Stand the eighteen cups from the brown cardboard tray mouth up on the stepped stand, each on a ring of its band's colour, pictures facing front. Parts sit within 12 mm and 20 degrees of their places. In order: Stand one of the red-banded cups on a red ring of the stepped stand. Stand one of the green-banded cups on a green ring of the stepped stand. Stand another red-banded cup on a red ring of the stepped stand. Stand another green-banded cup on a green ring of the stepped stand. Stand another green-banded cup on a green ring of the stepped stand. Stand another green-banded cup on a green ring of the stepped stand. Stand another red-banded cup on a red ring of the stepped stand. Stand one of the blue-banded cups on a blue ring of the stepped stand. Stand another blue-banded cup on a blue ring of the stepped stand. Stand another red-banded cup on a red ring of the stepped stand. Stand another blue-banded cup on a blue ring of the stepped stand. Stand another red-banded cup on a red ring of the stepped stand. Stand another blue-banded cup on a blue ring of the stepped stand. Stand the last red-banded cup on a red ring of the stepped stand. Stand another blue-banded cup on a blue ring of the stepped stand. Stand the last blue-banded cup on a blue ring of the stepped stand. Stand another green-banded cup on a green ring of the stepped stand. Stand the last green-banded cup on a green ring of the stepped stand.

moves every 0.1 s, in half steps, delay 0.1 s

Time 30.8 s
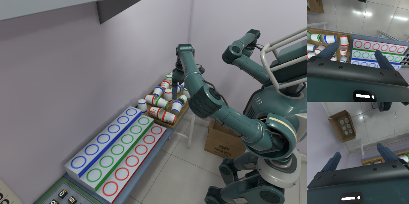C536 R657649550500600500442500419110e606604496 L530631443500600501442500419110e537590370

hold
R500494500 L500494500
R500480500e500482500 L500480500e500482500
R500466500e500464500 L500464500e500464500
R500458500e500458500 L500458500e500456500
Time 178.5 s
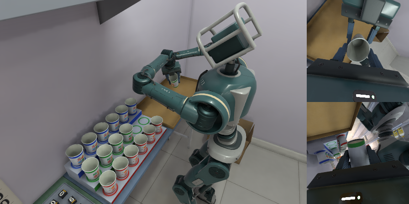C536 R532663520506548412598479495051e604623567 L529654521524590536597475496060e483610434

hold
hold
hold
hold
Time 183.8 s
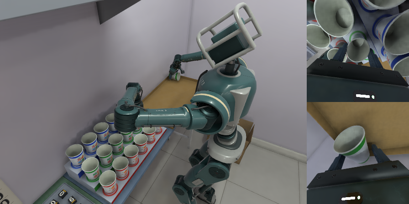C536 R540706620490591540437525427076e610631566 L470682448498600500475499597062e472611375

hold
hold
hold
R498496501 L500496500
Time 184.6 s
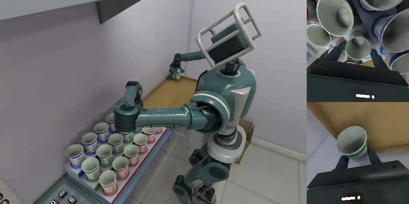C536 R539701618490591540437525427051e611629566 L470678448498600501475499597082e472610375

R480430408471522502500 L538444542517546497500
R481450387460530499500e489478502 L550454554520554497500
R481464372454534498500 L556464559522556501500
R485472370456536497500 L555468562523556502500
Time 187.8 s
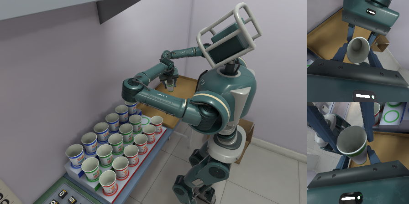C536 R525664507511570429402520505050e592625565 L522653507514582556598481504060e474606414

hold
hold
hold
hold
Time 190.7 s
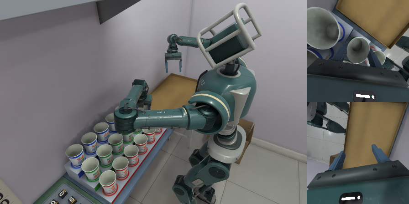C536 R532653539505592462401510512080e603616566 L480680467504597525599500483060e470618380

L500508500
hold
hold
hold
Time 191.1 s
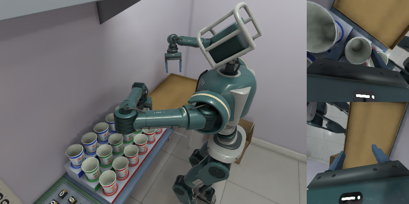C536 R532653539505592462401510512080e603616566 L480683467505597525599500483082e470619380

L500496500
L500476500
L501448497
L506418494
L515400490
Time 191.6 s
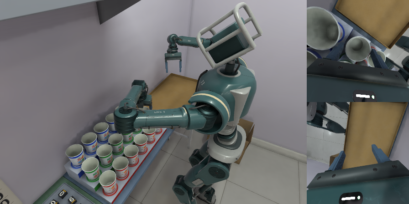C536 R532653539505592462401510512080e603616566 L480677467505597525599500483082e470616380

L536398478
L553412467
R500500500 L553436467499498498500e514462477
L542456473e511472484
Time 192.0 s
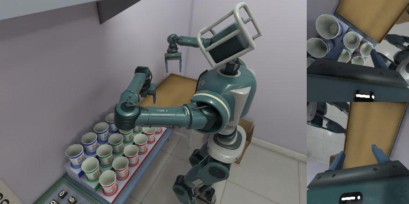C536 R532653539505592462401510512080e603616566 L487656463504597526599500483082e472608375

L522480486
L507494496
hold
hold
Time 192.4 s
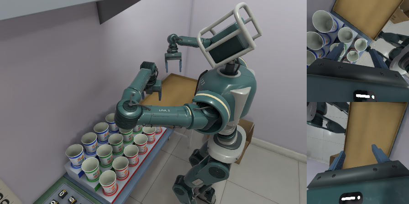C536 R532653539505592462401510512080e603616566 L493650459505597525599499484082e474604373

hold
hold
hold
hold
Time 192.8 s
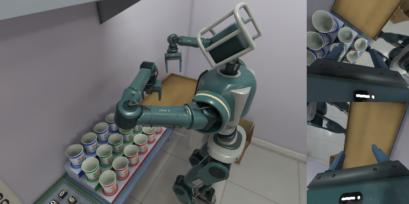C536 R532653539505592462401510512080e603616566 L493651459505597525599499484082e474604373

hold
hold
hold
hold
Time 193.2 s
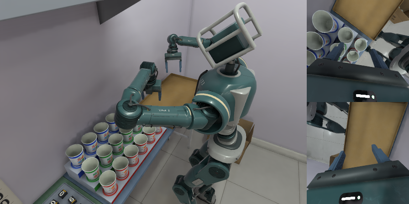C536 R532653539505592462401510512080e603616566 L493651459505597525599499484082e474604373

done
